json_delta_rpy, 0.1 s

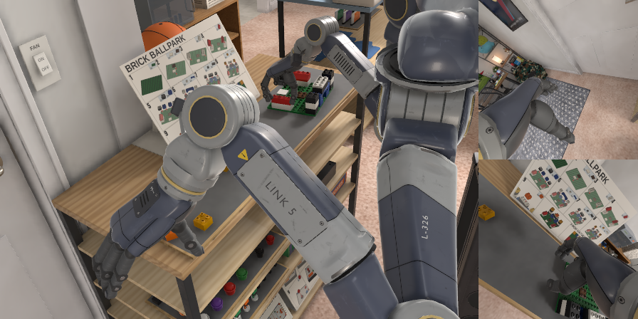R 397 -355 108, -1 0 -100, 98 -21 -1, 55, tips 15 13 124, 23 84 126, 6 82 125, -10 40 66, -21 39 59. L 402 411 296, 0 0 -100, -82 -57 0, 96, tips 15 12 123, 21 -106 124, 4 -106 125, -13 -107 122, -28 -104 102. Base. Camera 144 747 755, 27 -75 -60, -96 -28 -9

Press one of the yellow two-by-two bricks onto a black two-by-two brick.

{"right": {"position": {"x": 10.6, "y": 21.8, "z": -1.8}, "rotation": {"roll": 0.0, "pitch": -0.3, "yaw": -0.4}, "grip": 0.59}}
